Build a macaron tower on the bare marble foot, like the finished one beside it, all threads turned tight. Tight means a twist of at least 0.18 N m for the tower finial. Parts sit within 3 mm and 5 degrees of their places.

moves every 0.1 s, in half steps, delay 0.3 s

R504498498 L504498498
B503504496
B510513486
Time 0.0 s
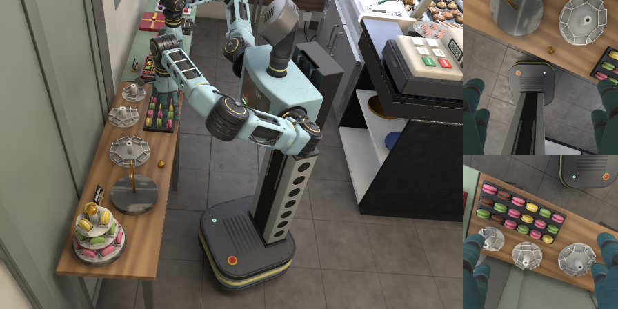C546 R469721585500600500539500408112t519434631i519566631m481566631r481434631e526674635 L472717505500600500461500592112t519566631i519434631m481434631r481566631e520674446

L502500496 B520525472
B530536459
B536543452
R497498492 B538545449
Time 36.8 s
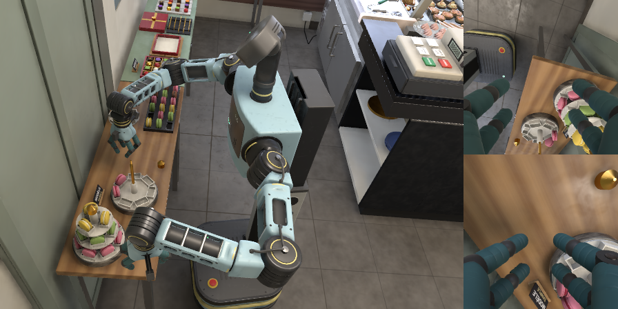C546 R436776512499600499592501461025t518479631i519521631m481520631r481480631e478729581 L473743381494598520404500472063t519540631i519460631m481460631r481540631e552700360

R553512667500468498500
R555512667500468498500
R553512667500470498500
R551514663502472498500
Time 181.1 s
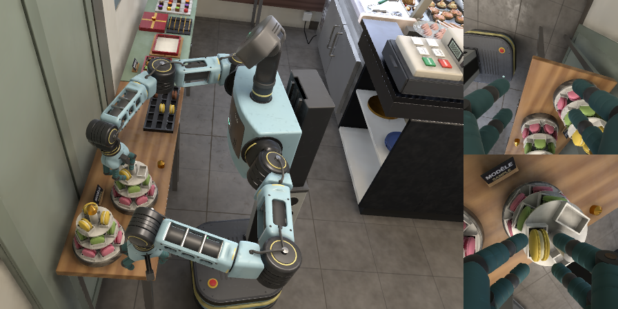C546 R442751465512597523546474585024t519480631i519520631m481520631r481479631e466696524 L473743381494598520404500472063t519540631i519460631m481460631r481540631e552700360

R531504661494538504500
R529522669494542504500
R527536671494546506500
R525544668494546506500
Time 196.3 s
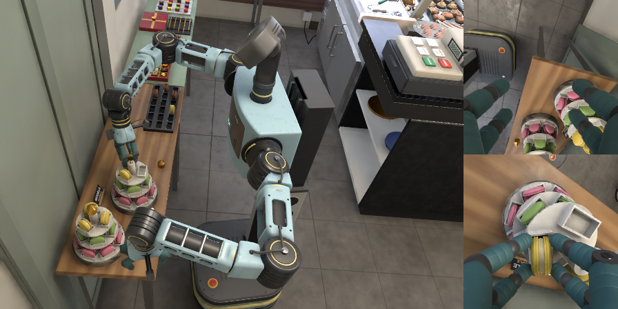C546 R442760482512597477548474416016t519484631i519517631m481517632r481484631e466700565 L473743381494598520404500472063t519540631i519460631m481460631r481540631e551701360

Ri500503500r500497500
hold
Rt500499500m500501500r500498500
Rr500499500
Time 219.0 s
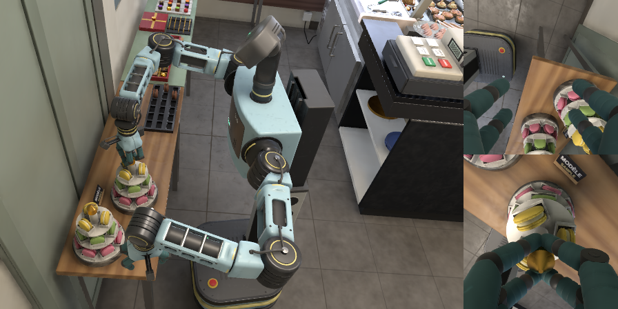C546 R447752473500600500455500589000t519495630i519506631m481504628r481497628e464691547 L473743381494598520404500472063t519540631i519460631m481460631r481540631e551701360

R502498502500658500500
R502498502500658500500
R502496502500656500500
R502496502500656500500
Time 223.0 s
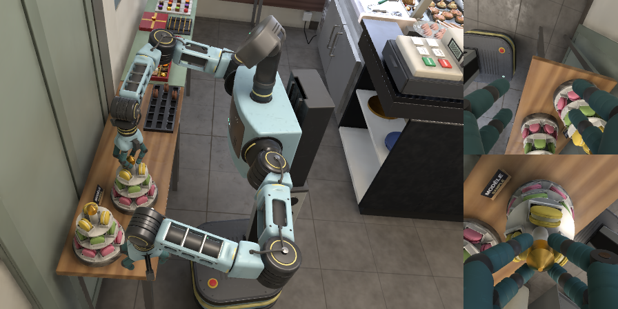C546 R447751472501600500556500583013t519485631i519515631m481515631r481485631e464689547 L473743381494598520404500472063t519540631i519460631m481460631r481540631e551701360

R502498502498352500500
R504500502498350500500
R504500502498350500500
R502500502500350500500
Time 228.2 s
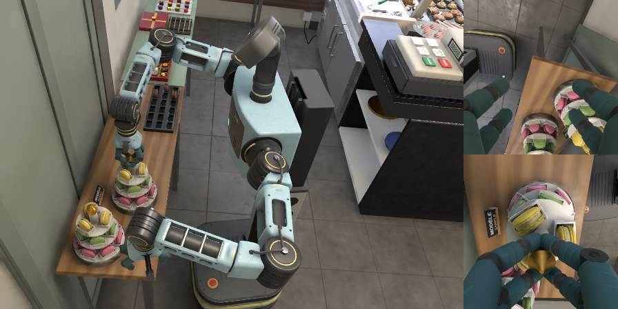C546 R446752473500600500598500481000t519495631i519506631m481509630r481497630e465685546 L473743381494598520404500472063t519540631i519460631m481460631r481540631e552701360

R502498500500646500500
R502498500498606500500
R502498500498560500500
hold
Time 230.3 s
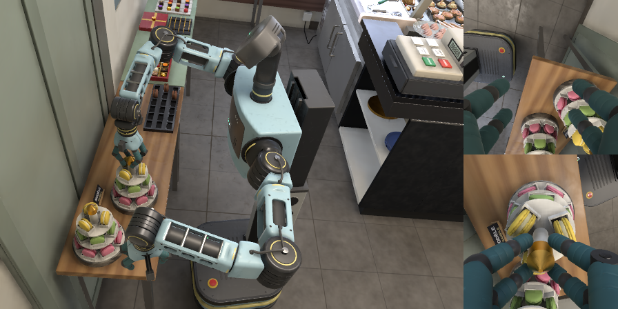C546 R446752472500600500600500493014t519485631i519515631m481514631r481484631e465687546 L473743381494598520404500472063t519540631i519460631m481460631r481540631e551701360

R502498502500352500500e498510500
R502498502498352500500
R502498502498352500500
R502498502498350500500
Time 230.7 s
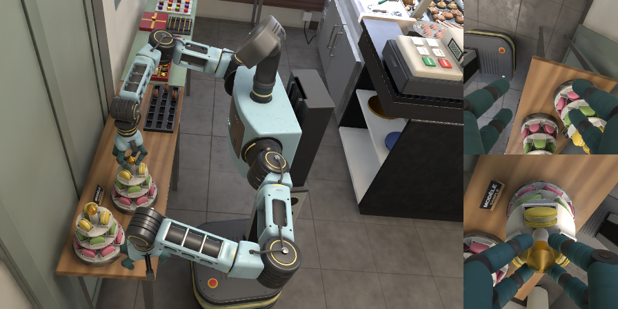C546 R446752473500600501572499570014t519485631i519515631m481515631r481485631e464689547 L473743381494598520404500472063t519540631i519460631m481460631r481540631e551701360

R502498502500350500500
R502498502500350500500
R502500502500350500500
R502500502500350500500
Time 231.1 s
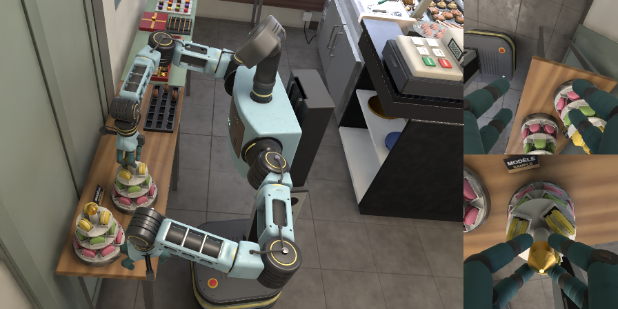C546 R446752472500600500497500600014t519485631i519515631m481515631r481485631e464691547 L473743381494598520404500472063t519540631i519460631m481460631r481540631e551701360

R502498502498352500500e500504502
R502500502498352500500
R502498502498352500500
R502500502500350500500
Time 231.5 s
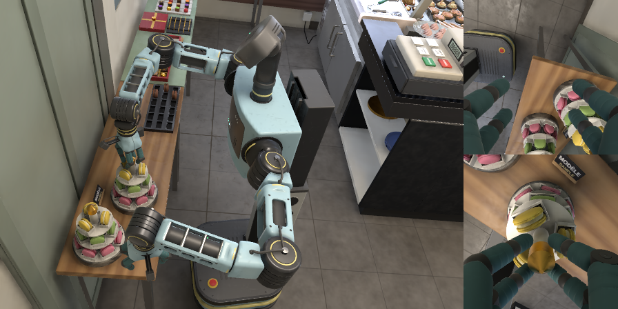C546 R446752472500600501423500564014t519485631i519515631m481515631r481485631e463693547 L473743381494598520404500472063t519540631i519460631m481460631r481540631e551701360

R502498502500350500500
R502498502500350500500
R502498502500350500500
R502500502500358500500
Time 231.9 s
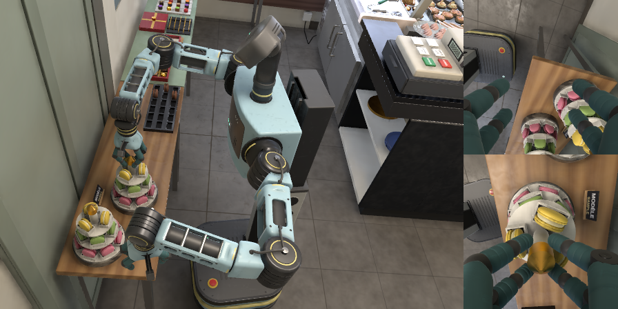C546 R446752472500600500401500487014t519485631i519515631m481515631r481485631e463694547 L473743381494598520404500472063t519540631i519460631m481460631r481540631e551701360

R502500502500398500500
R502498502500442500500
hold
hold
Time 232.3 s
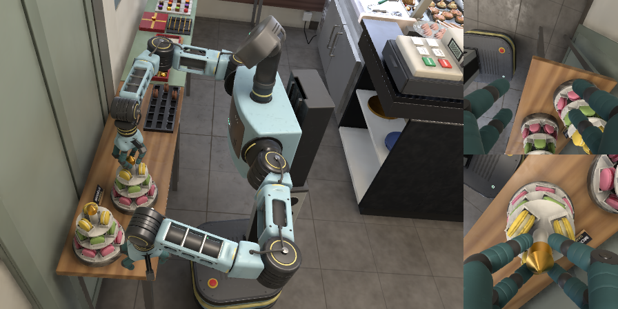C546 R446752472500600500442500419014t519485631i519515631m481515631r481485631e463696547 L473743381494598520404500472063t519540631i519460631m481460631r481540631e551701360

hold
hold
R502500502498504500500t500504500i500496500m500496500r500505500
R502500502498506502500
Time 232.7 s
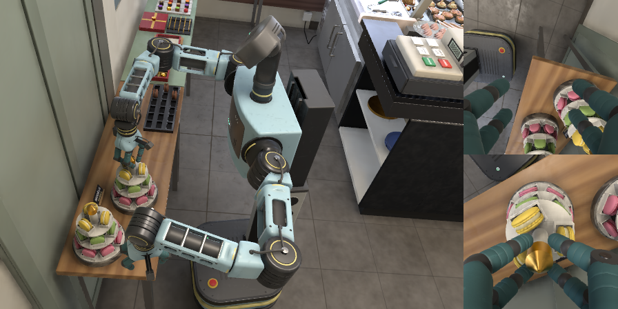C546 R447751472500600500456500410014t519485631i519515631m481515631r481485631e463696547 L473743381494598520404500472063t519540631i519460631m481460631r481540631e551701360

R502500502498512502500t500504500i500496500m500496500
R502498502500522500500t500504500i500496500m500496500r500505500
R502498502500560500500t500504500i500496500m500496500r500505500
R502500502500600500500t500504500i500496500m500496500r500505500e500492496
R502500502500632500500t500504500i500495500m500496500r500506499
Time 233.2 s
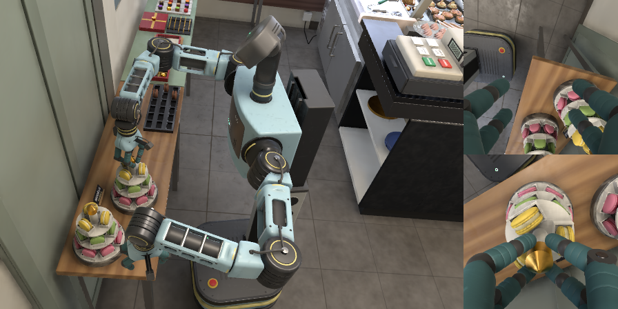C546 R446752472500600500452499412006t519489631i519511631m481511631r481489631e463696548 L473743381494598520404500472063t519540631i519460631m481460631r481540631e551701360

R504500502500648500500t500499500i500495500m500501500
R502500502500652500500t500503498i500495497m500494497r500507497
R502500500500654500500t500507496i500490494m500487494r500512494
R502500500500654502500t500511495i500486492m500482491r500515492e502488496
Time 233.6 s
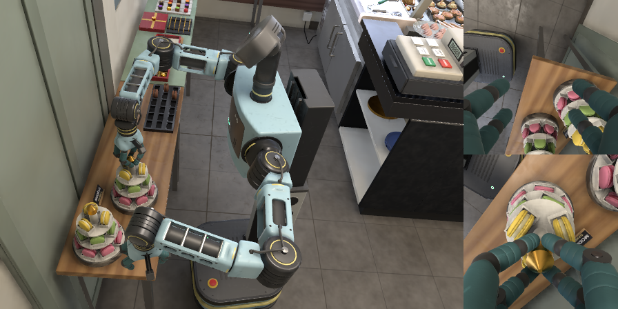C546 R446752472500600500414500449000t519492631i519508631m481508631r481492632e463695547 L473743381494598520404500472063t519540631i519460631m481460631r481540631e552701360

R502500500500654502500m500484492
R502498500500654502500r500515492
R502498500500654500500
R502498502498654500500
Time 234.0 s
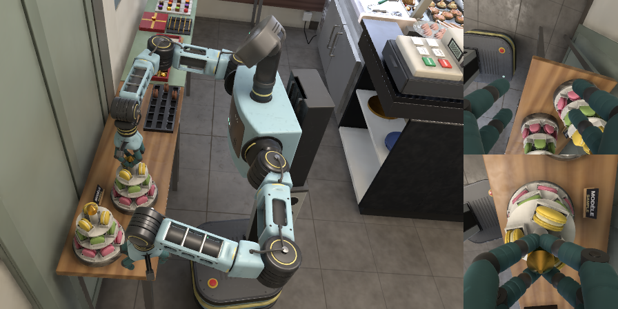C546 R446752473500600501405500531000t519494630i519505630m481507630r481495630e463693547 L473743381494598520404500472063t519540631i519460631m481460631r481540631e551701360

R502498502498654500500
R502498502500654502500e502486498
R502498502500654500500
R502500500500654500500
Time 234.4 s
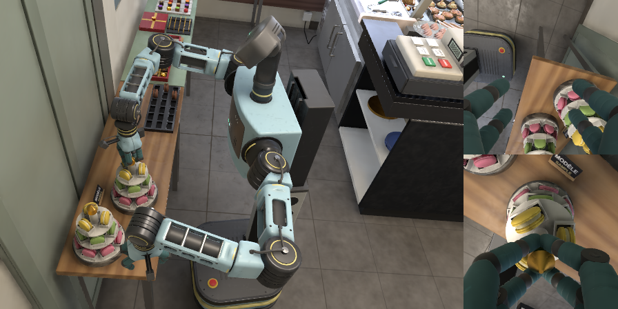C546 R446752473500600501462500592000t519494630i519505630m481507630r481495630e464692547 L473743381494598520404500472063t519540631i519460631m481460631r481540631e551701360

R502500502500654500500
R502500502500656500500e504480496
R502500502500656500500
R502500502500654500500
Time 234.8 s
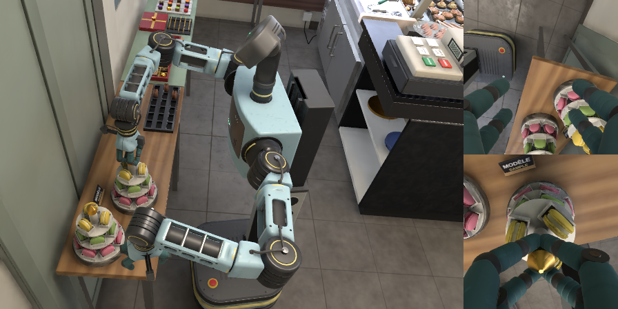C546 R446752473500600500545500589000t519494630i519505630m481507630r481495630e464690547 L473743381494598520404500472063t519540631i519460631m481460631r481540631e551701360

R502500502500654500500
R502500502500654500500
R502500502500654500500
R502500502500654500500
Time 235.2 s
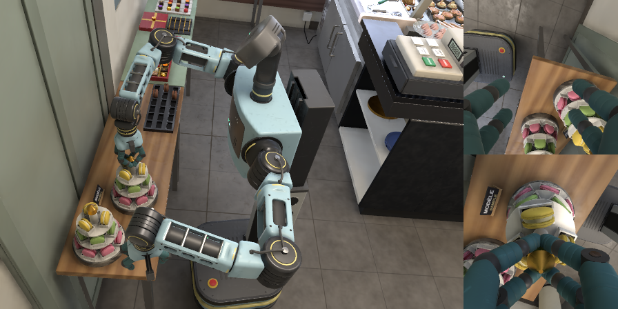C546 R446752473500600500597500523000t519494630i519505630m481506630r481495630e465687547 L473743381494598520404500472063t519540631i519460631m481460631r481540631e551701360

R502500502500654500500
R502500502500654500500
R502500502500646500500
R502500502498606500500
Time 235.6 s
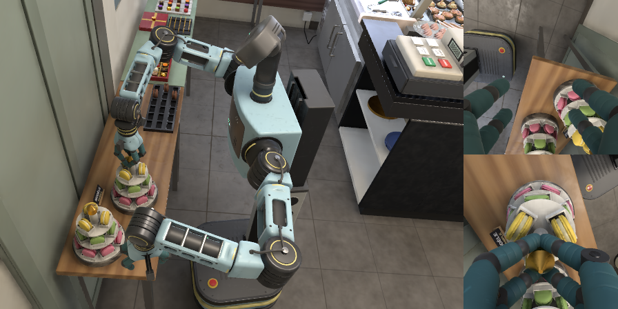C546 R446752473500600500581500442000t519494630i519505630m481506630r481495630e465684546 L473743381494598520404500472063t519540631i519460631m481460631r481540631e551701360

R502500502498560500500
hold
Rt499505498i500492496m500490495r500509495
R502500502500502500500
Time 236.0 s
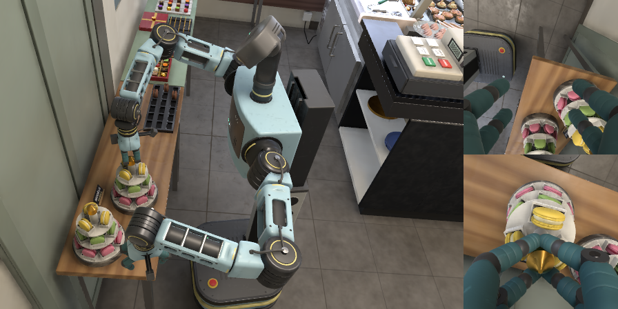C546 R446752473500600500521500402000t519494630i519505630m481506630r481495630e466682546 L473743381494598520404500472063t519540631i519460631m481460631r481540631e551701360

Rt500506498i500491496m500489495r500510495
Ri500492496m500490495
R502500502500498500500t500502499i500497499m500496498r500503498
R502500502500494500500t500498501i500502501m500501501r500498501
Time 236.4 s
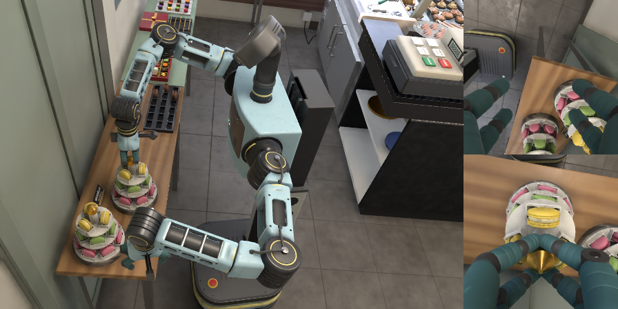C546 R446752473500600499515499401000t519494630i519505630m481506630r481495630e466682546 L473743381494598520404500472063t519540631i519460631m481460631r481540631e551701360

R502500502500482500500t499486501i500514501m500513501r500486501
R502500502500464500500t499482501i500519501m500518501r500481501e500500496
R502500502500432500500i500521500m500518500r500479500
R502498502500398500500i500512500m500511500r500488500
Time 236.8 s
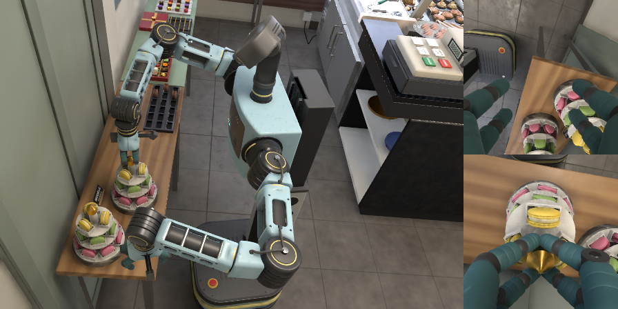C546 R446752473500600500518500402002t519490631i519508631m481509631r481492631e466682546 L473743381494598520404500472063t519540631i519460631m481460631r481540631e551701360

R502498502500372500500i500505500m500505500r500495500
R502498502500358500500m500501500
R500498502500352500500i500499500r500501500
R502500502500350500500
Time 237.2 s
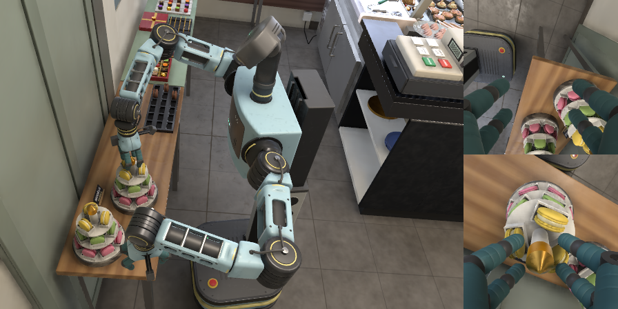C546 R447752472500600500561500421035t518475632i519526631m481525631r481474631e466683546 L473743381494598520404500472063t519540631i519460631m481460631r481540631e551701360

R502500502500350500500
R504500502500350500500
R502498502500350500500
R502500502498350500500e498510502
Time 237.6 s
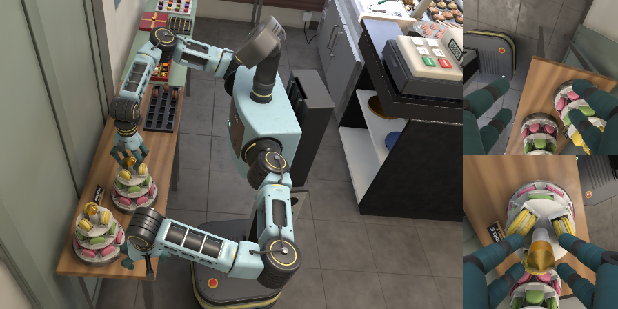C546 R446752472501600500600499492035t518475632i519526631m481525631r481474631e465687546 L473743381494598520404500472063t519540631i519460631m481460631r481540631e551701360

R502500502498350500500
R504500502498350500500
R504498502500350502500
R504498502500350502500
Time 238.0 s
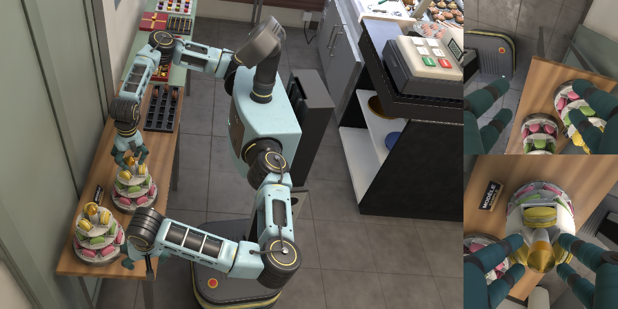C546 R446752472501600500573499569035t518475632i519526631m481525631r481474631e464689546 L473743381494598520404500472063t519540631i519460631m481460631r481540631e551701360

R502498502500350502500
R502500504500350500500
R502500502500350500500
R502500504500350500500
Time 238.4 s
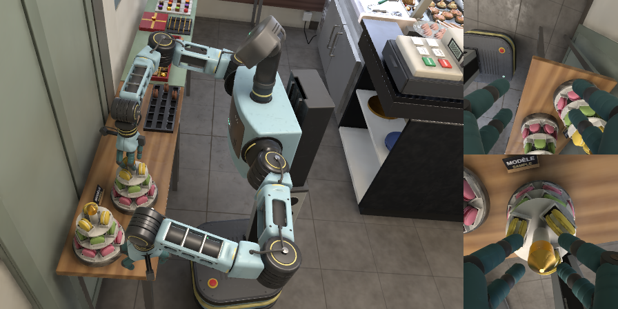C546 R447752472500600501497499600034t518475632i519526631m481525631r481474631e464691547 L473743381494598520404500472063t519540631i519460631m481460631r481540631e551701360

R502498504500350500500
R502498504500352500500
R502500506500350500500e500504504
R499498510500350500500
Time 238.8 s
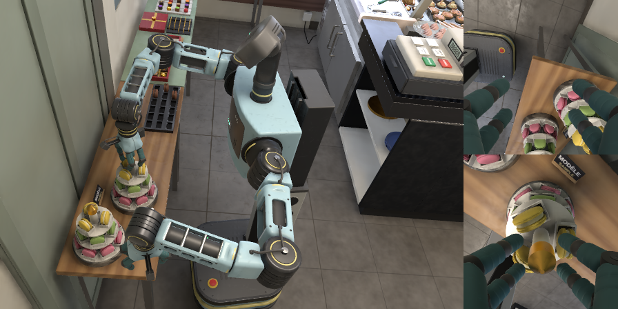C546 R447752473499600501424499565034t518475632i519526631m481525631r481474631e463693547 L473743381494598520404500472063t519540631i519460631m481460631r481540631e551701360

R495498514500350500500
R489498517500350500500
R483498517500362500500
R481498513500382500500
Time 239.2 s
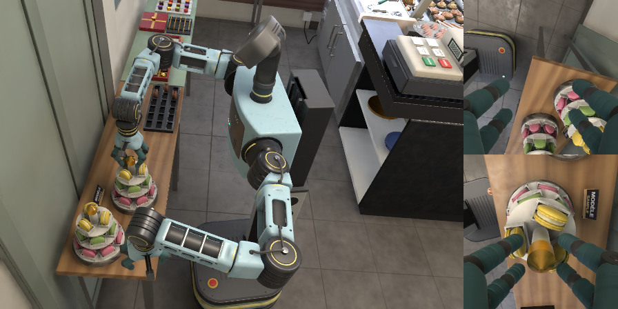C546 R446752474499600500401499486034t518475632i519526631m481525631r481474631e463694549 L473743381494598520404500472063t519540631i519460631m481460631r481540631e551701360

R485498507500414500500
R492498503500450500500
hold
hold
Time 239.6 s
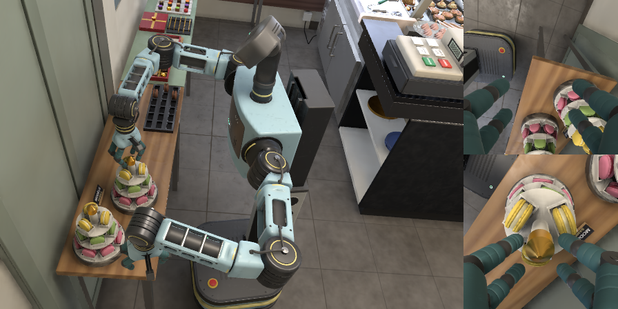C546 R443752475499600500433499426034t518475632i519526631m481525631r481474631e463696550 L473743381494598520404500472063t519540631i519460631m481460631r481540631e551701360

hold
hold
Rt500507500i500494500m500493500r500506500
R502500502500504500500t500503499i500497499m500496499r500504499
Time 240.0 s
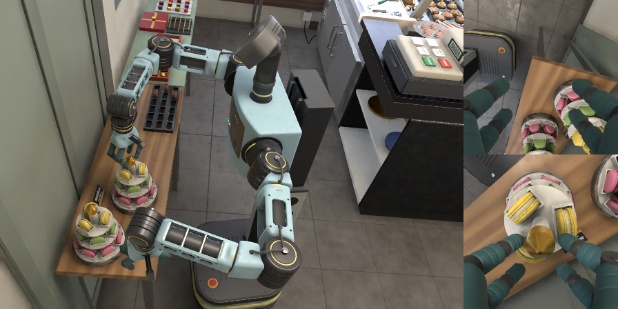C546 R443752475500600500440499420034t518475632i519526631m481525631r481474631e463696550 L473743381494598520404500472063t519540631i519460631m481460631r481540631e551701360

R502500502500506500500t500510497i500486496m500485496r500515496
R504500504500512500500t500506500i500495500m500494500r500505500
R504498504500518500500t500499501i500497501r500503501
R506498506500540500500i500503501m500499501r500501501
R509500509500562500500t500506498i500493498m500495498r500506498
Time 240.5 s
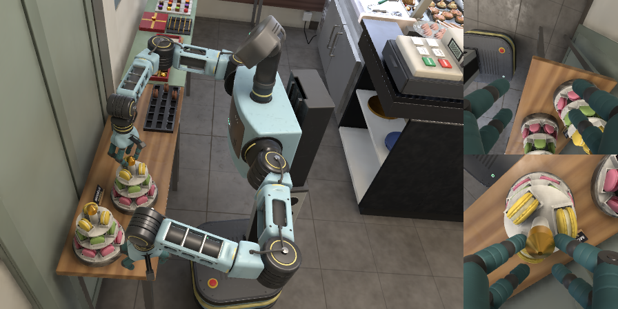C546 R443752475500600500438500422023t518480631i519519630m481515630r481484629e463696550 L473743381494598520404500472063t519540631i519460631m481460631r481540631e551701360

R511500511500580500500t500515494i500480492m500482492r500518492
R513498511500588500500t500523490i500469485m500472485r500528485
R513498509500590500500t500523489i500468483m500475485r500525485e502490506
R515498507500592500500m500480488r500520488e502488504
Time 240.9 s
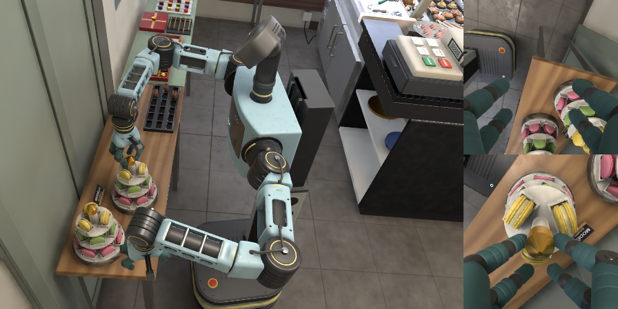C546 R444752476500600500418500442021t518481631i519519630m481510629r481489629e463696551 L473743381494598520404500472063t519540631i519460631m481460631r481540631e551701360

R516498505500592500500t501522490
R516498503500592500500
R516496501500590500500
R514498499498590500500
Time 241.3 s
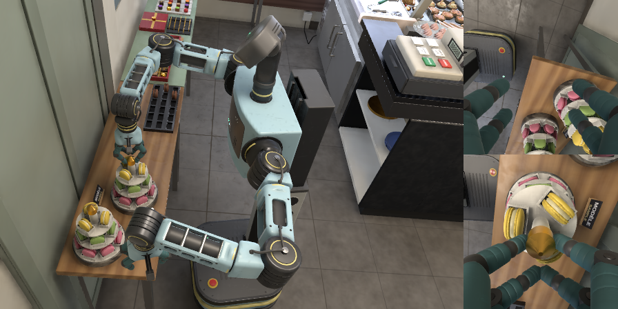C546 R446752477499600500401499490019t518482630i519518630m481505627r481494627e464694552 L473743381494598520404500472063t519540631i519460631m481460631r481540631e551701360

R514498499498590500500
R514498497498592500500
R512496495500592500500
R513496493500592500500
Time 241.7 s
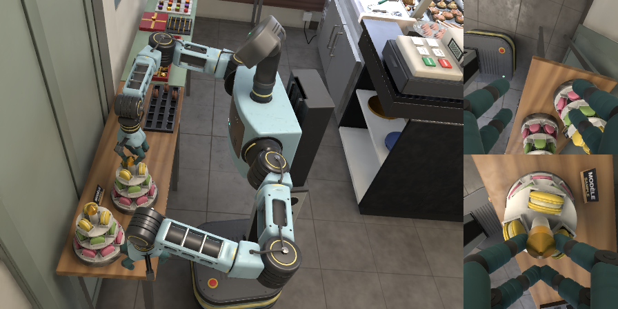C546 R448752477500600500408499539019t519482630i519518630m481505627r481494627e464693552 L473743381494598520404500472063t519540631i519460631m481460631r481540631e551701360

R511496493500592500500
R509496493500590500500e501488488
R507496491500590500500e501486484
R507496491500590500500
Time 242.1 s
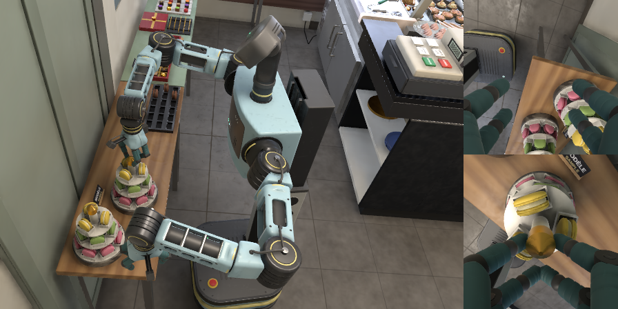C546 R450752475500600501439499579019t519482630i519518630m481505627r481494627e464693551 L473743381494598520404500472063t519540631i519460631m481460631r481540631e551701360

R505498490500592502500
R503498490500590502500
R503498492500578502500
R500496494498566500500
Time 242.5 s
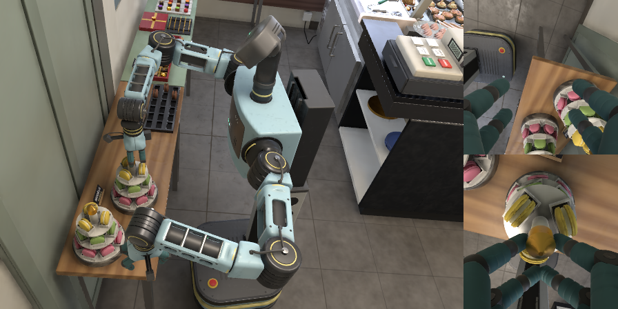C546 R451752473501600501485499599019t519482630i519518630m481505627r481494627e464691548 L473743381494598520404500472063t519540631i519460631m481460631r481540631e551701360

R500496496498556500500
R500496496500552500500
R500496496500550502500
R498496496500550502500
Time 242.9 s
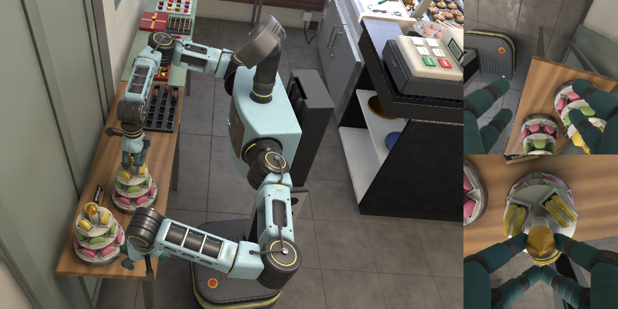C546 R451752471501600500525499597019t519482630i519518630m481505627r481494627e464690547 L473743381494598520404500472063t519540631i519460631m481460631r481540631e551701360

R498496498500550502500
R498496498500550500500
R498496498500550500500
R498496498500550500500t499521491i501469483r500519489
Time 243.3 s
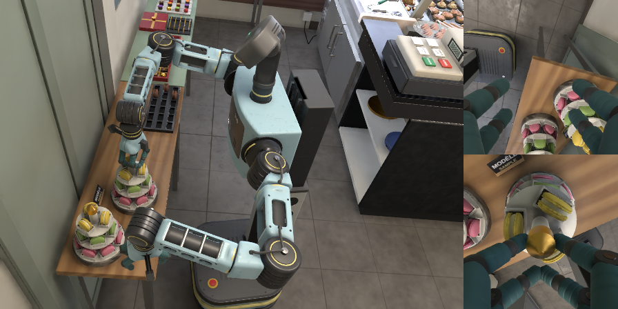C546 R450752470500600500551499586019t519482630i519518630m481505627r481494627e464690545 L473743381494598520404500472063t519540631i519460631m481460631r481540631e551701360

R498496498500550502500i501469483
R498496498500550502500t500521491i501469483
R498496498500550500500i501469483
R498496498500548500500i501469483m500481489
